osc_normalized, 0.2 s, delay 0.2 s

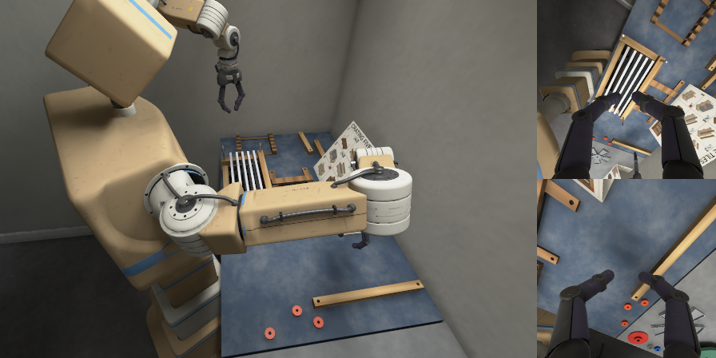R 437 -360 165, 0 0 -100, 5 -100 0, 35, tips 0 -26 146, 0 26 146. L 385 206 392, 0 0 -100, 100 3 0, 14, tips 0 16 146, 0 -15 146. Base. Camera -43 -547 821, 46 57 -68, 79 -62 2

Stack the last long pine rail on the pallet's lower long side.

[-0.016, -0.270, -0.046, 0.001, -0.009, -0.293, 0.44, 0.000, 0.000, 0.000, 0.000, 0.000, 0.000, 0.000, 0.000, 0.000, 0.000, 0.000, 0.000, 0.78, 0.000, 0.000, 0.000, 0.000, 0.000, 0.000, 0.000, 0.000, 0.000]
